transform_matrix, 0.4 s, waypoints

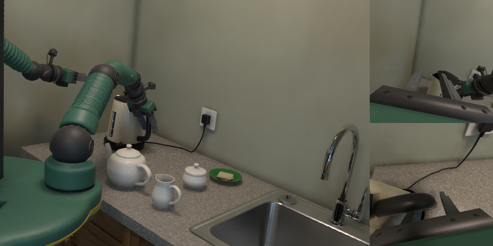R 770 -309 1023, 45 -29 -85, -49 -87 5, 47. L 746 -34 1207, 82 -55 -17, -55 -83 1, 47. Base. Camera -1015 -532 1589, 96 4 -28, 8 -99 12
right matrix: 0.753 -0.485 0.445 0.770 -0.389 -0.873 -0.293 -0.309 0.531 0.047 -0.846 1.023; gripper: 0.047
left matrix: 0.148 -0.553 0.820 0.746 -0.090 -0.833 -0.546 -0.034 0.985 0.007 -0.173 1.207; gripper: 0.047
base: 0.000 0.000 0.000

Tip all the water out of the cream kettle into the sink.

right matrix: 0.754 -0.492 0.436 0.770 -0.392 -0.869 -0.302 -0.309 0.527 0.056 -0.848 1.023; gripper: 0.007
base: 0.000 0.000 0.001
